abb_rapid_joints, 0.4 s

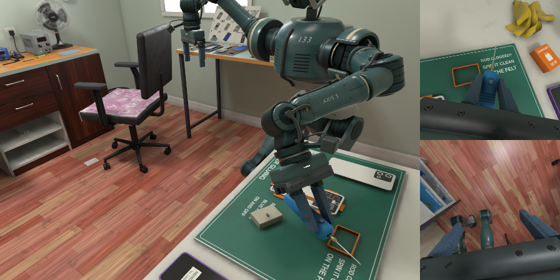R joints -26 135 40 109 -51 82 -138, 398 -251 193, 0 0 -100, 0 -100 0, 110. L joints 102 44 -113 55 66 -86 -84, 591 542 73, 6 63 -77, 100 -10 -1, 29. Torso joints 254. Base. Camera 967 781 492, -45 -75 -49, -84 54 -5
T_ROB_R: MoveAbsJ [-25.9,135.1,40.2,108.5,-50.6,82.4,-138.4], vmax, fine, tool0;
T_ROB_R: g_MoveTo 110.0;
T_ROB_L: MoveAbsJ [101.6,44.4,-113.3,55.3,65.9,-86.1,-83.6], vmax, fine, tool0;
T_ROB_L: g_MoveTo 29.1;
Set_torso [253.7];
Set_base [0.0,0.0,0.0];

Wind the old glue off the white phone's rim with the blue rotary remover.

T_ROB_R: MoveAbsJ [-25.9,135.1,40.2,108.6,-50.7,82.4,-138.4], vmax, fine, tool0;
T_ROB_L: MoveAbsJ [96.3,42.8,-114.9,50.1,63.1,-81.7,-81.1], vmax, fine, tool0;
T_ROB_L: g_MoveTo 43.1;
Set_base [-0.1,0.0,0.0];
